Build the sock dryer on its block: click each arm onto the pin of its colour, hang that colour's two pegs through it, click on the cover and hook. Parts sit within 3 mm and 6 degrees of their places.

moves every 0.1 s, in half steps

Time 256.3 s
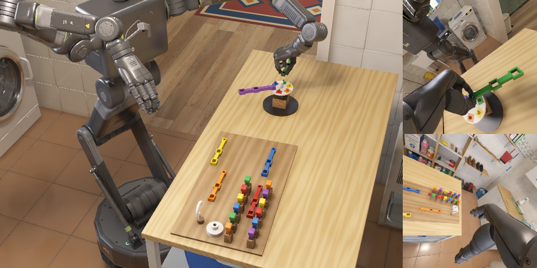C539 R448740595500600500568500427096t515488623i521606624m504606625r487607622l472604602e353683626 L567799718500600500594500465003t515465624i516440625m506455563r490457556l478459551e544728762

hold
hold
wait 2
L498506498508496497500
L499514496515494493500
L499520494515496493500
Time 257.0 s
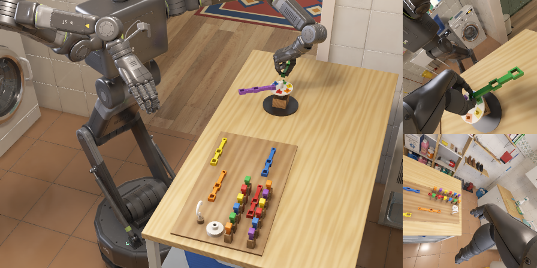C539 R448740595500600500568500427096t515488623i521606624m504606625r487607622l472604602e353683626 L567801717502600504594500467003t515465624i516440625m506455563r490457556l478459551e544729760

L499520496508498497500
L498518500
L498516502
L498512502
L498512502
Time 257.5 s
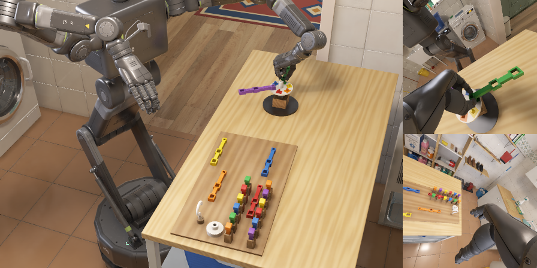C539 R448740595500600500568500427096t515488623i521606624m504606625r487607622l472604602e353683626 L567805717503600508595500468003t515465624i516440625m506455563r490457556l478459551e545731758

L501514504498500502500
L503514506495500505500
L505514505493500507500
L503514506
L501512504497500505500
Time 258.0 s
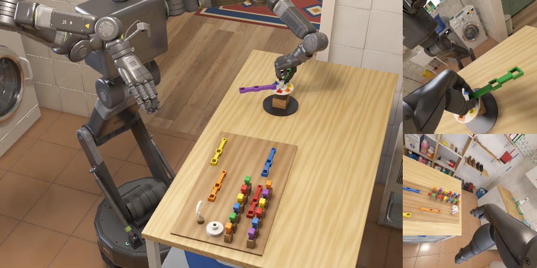C539 R448740595500600500568500427096t515488623i521606624m504606625r487607622l472604602e353683626 L568808718500600505595502468003t515465623i516440625m506455563r490457556l478459551e545733757

hold
hold
hold
L500514500t503476491i504524490m500500501
L500518500t504470487i506530486
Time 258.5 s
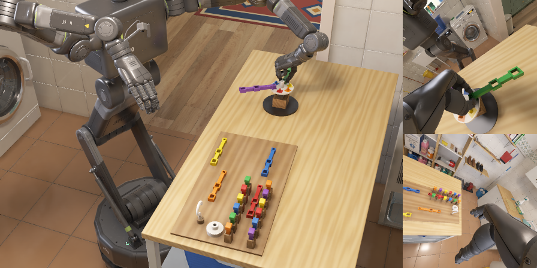C539 R448740595500600500568500427096t515488623i521606624m504606625r487607622l472604602e353683626 L568808718499600504595503468003t515465623i517440625m506455563r490457556l478459551e545734757

Li505530485
L498516502t503469486m500500499
Li505530485
hold
hold
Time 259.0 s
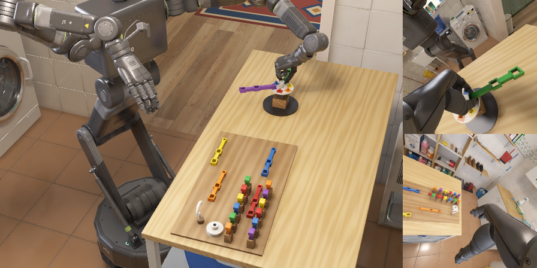C539 R447739595500600500568500427096t515488623i521606624m504606625r487607622l472604602e353683626 L568808718499600504595502468002t515465623i516441625m507455562r490457556l478459551e545734757

L498506500t501484494i502516494
L498496500t500501500i500501500
L498492500i500499500
L498488500t500501500i500499500
L496472499t500501500i500498500
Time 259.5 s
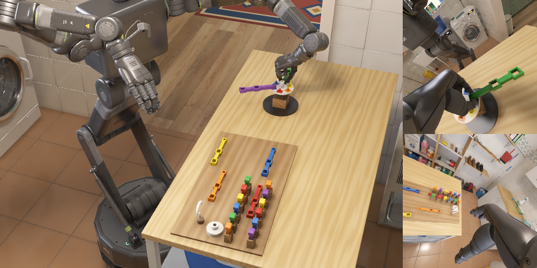C539 R448740595500600500568500427096t515488623i521606624m504606625r487607622l472604602e353683626 L568807718498600504595503468006t515467624i516438625m507455562r490457556l478459551e545733758

L493456495498500500500t500502500i500498500
L478446479t501506500i500494500m500501504r500501504l500500502
L459452460496500501500t500506500i499495500l500501503e498474498
L434474434494500501500m500501508r500502507l501502506e498480488
L419500414492500501500m500501507e500490474
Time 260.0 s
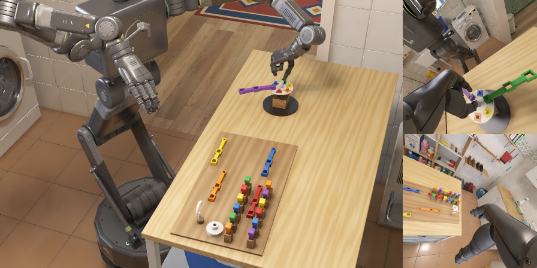C539 R448739595500600500568500427096t515488623i521606624m504606625r487607622l472604602e353683626 L562798711498600501595502467014t515473624i515432625m507456567r490459560l478460554e545729758

L407522402490500504500m500502504r500500503l500500503e501502459
L402532397488498504500t500501501m500500502r500500502l500500502e502510451
L400536397488498504500m500500502r500500502l500500502e500514449
L400538397487498504500e499520443
L400538397485500505500r500500502e496518436
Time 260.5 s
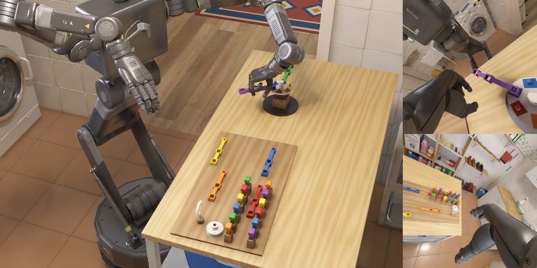C539 R448740595500600500568500427096t515488623i521606624m504606625r487607622l472604602e353683626 L539805687496600494595502468015t515475625i515432625m507457573r490459565l478461559e545731747

L402538399487500504500m500499501e493524430
L405536402486500502500e490526427
L409534405488500502500e486526427
L419532414488498502500e483522432
L429530425490498504500e481526436
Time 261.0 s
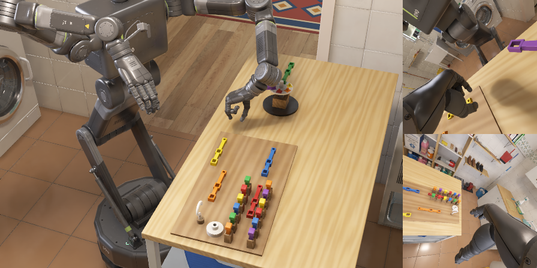C539 R448740595500600500568500427096t515488623i521606624m504606625r487607622l472604602e353683626 L517814664494599484595501468015t515475625i515432625m507457574r490459566l478461559e542736730

L442530441492500503500e481522446
Re500500500 L454532455494500501500e483526456
L471532470e487522468
L486532486
L495518497498500500500
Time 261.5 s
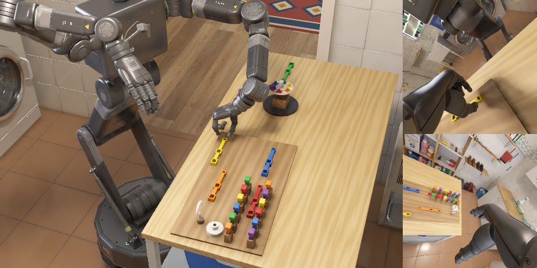C539 R448740595500600500568501427096t515488623i521606624m504606625r487607622l472604602e353683626 L508821654493598481595501468015t515475625i515432625m507457574r490459566l478461559e538741720

hold
hold
hold
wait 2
L501498504
L503498506
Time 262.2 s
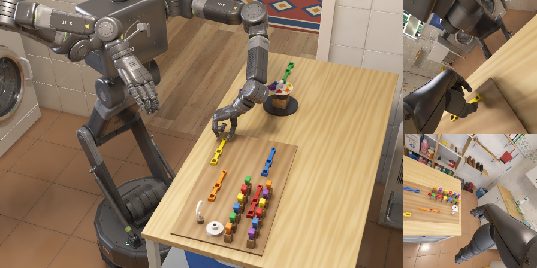C539 R448740595500600500568500427096t515488623i521606624m504606625r487607622l472604602e353683626 L507823653492598481595501468015t515475625i515432625m507457574r490459566l478461559e538742720

hold
hold
hold
L503510504t500496500i500502500
L505520505t500494500i500505500
L505522505t500494500
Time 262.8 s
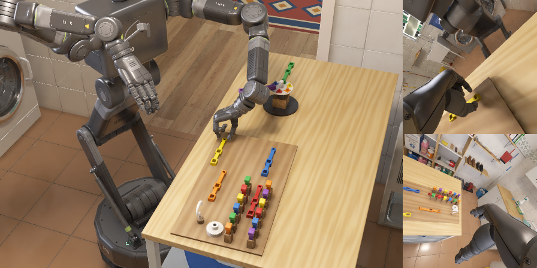C539 R448740595500600500568500427096t515488623i521606624m504606625r487607622l472604602e353683626 L508825654492598481595501468011t515472625i515434625m507457574r490459566l478461559e538744720

L501516504t500495500i500505500
Lt500495500i501505500
Lt500495500i501505500
Lt500498499i500501499
L500498502t501492497i501507497m500500499r500500499
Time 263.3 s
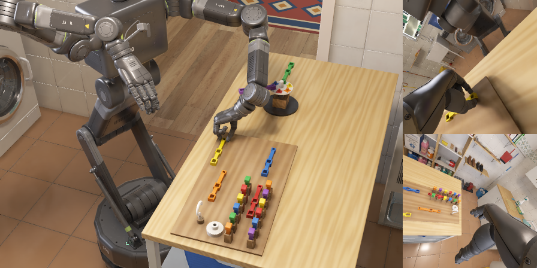C539 R448740595500600500568500427096t515488623i521606624m504606625r487607622l472604602e353683626 L508827654492598480595501468004t515467625i516438625m507456574r490459566l478461559e538745720

Lt501486495i502513495m500500497r500500497l501500497
L500496502t502483494i503517494
L501478504m500500497r500500497
L503460508500498498500m500500497r500500497l501499498
L520446521500484498500m500500497l501499498e518462538
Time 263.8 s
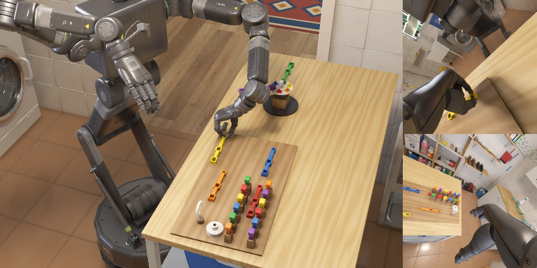C539 R448740595500600500568500427096t515488623i521606624m504606625r487607622l472604602e353683626 L509823654493598480595500469002t515465624i516440625m507456569r490459562l479460556e538743721

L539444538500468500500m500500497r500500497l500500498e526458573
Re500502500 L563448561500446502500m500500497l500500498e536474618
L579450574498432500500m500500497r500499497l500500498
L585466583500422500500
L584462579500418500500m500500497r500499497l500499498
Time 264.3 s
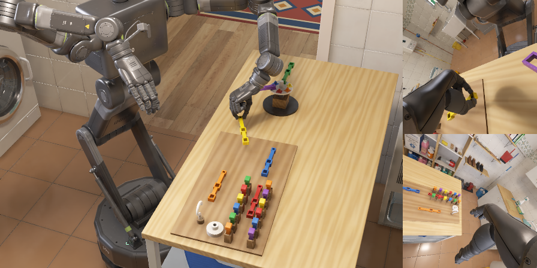C539 R448740595500600500568501427096t515488623i521606624m504606625r487607622l472604602e353683626 L523813667502598479599500511002t515465624i516440625m507456565r490459558l479460553e545737747

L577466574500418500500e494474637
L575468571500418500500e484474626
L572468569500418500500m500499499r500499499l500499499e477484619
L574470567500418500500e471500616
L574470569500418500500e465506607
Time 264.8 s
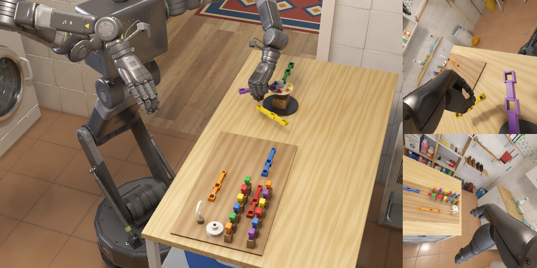C539 R448739595500600500568500427096t515488623i521606624m504606625r487607622l472604602e353683626 L542805684514598485571501570000t516460622i517446623m507455563r490458556l478458551e542733778

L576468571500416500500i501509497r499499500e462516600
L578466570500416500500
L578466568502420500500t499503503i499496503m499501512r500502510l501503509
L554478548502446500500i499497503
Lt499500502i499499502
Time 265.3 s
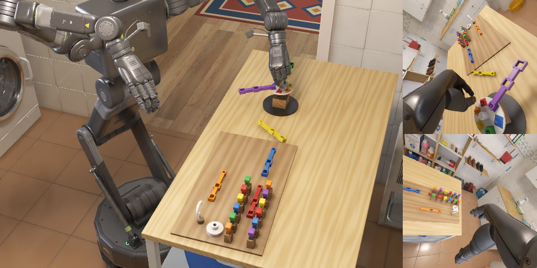C539 R448739596500600500568500427096t515488623i521606624m504606625r487607622l472604602e353683626 L560799701520598496515501599000t515461625i516444626m506457573r490460565l479461559e533736797

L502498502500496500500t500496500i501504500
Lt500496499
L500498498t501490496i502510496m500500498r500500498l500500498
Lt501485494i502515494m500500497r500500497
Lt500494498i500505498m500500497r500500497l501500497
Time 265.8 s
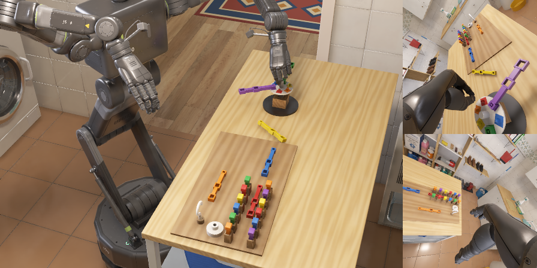C539 R448740595500600500568500427096t515488623i521606624m504606625r487607622l472604602e353683626 L561799700520598496514501599000t515457624i517448625m506456573r490460564l479461558e533736798

L498494500t501497499i501502499m500500498
L498478498t501504500i500497500m500501500r499500500l501500500
L495468493502492500500t500512500i499489500m500500502r500500502l500500502
L485482480504470499500t500516500i498486500m500500503l500500503
L477506471508448501500r500500502l500500502
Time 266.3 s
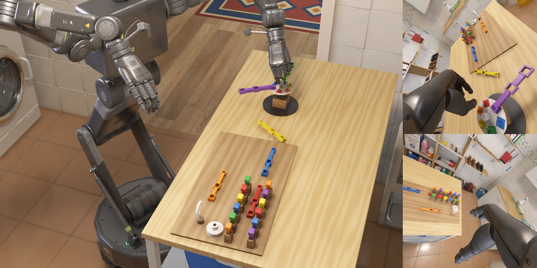C539 R448739596500600500568500427096t515488623i521606624m504606625r487607622l472604602e353683626 L559795699521598500503499600009t515470624i515436625m506456574r490460565l479461559e533736797

L474524466510432500500r500500502e527498455
L478528467511424502500e533500440
L483530468509420503500
L487528472509418503500
L488528476509420505500
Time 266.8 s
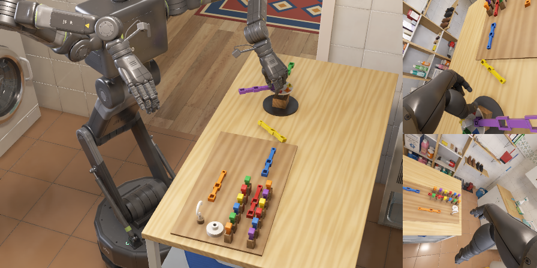C539 R448739595500600500568500427096t515488623i521606624m504606625r487607622l472604602e353683626 L555802693514597518451491587015t515474624i515432625m506456574r490460566l479461559e540735783

L488528478507420507500
L488526478507420507500e523492405
L489526480508420509500
L489526480506420509500
L487528482504420510500
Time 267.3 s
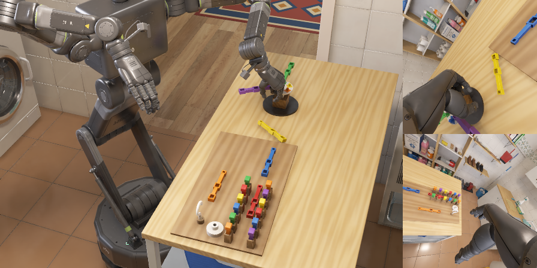C539 R448740595500600500568500427096t515488623i521606624m504606625r487607622l472604602e353683626 L551809688490596526408481533015t515474624i515432625m506456574r490460566l479461559e545734761

L487528482502420510500
L487530484502420512500e501516433
L487530484500420512500e498518439
L487534484498422511500e497522448
Re500500500 L486538486498422511500
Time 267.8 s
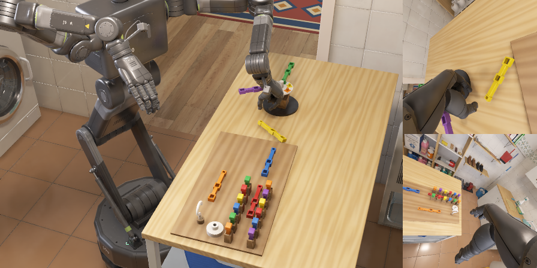C539 R448740595500600500568500427096t515488623i521606624m504606625r487607622l472604602e353683626 L547817683468594512408473471015t515474624i515432625m506456574r490460566l479461559e545739746

L488542488495428509500
L490536491497448507500
L495536497498472502500
L498520500
hold
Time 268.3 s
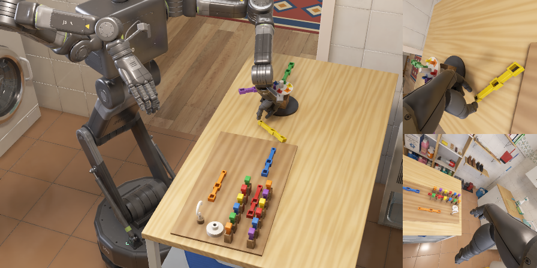C539 R448740595500600500568500427096t515488623i521606624m504606625r487607622l472604602e353683626 L546825681463593500422469445015t515474624i515432625m506456574r490460566l479461559e544744741

hold
L498498502
hold
L496504501498500500500t500496500i500504500
L492516499496500501500
L489520498494498501500t500496500i500504500
L491518497t500496500i500504500
